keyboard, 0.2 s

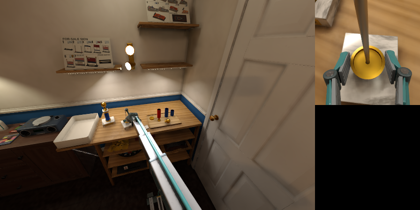R -329 709 897, -49 64 59, 77 0 64, 53. Camera 783, 0 50 86, 100 0 0

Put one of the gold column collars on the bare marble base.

> f7 x10
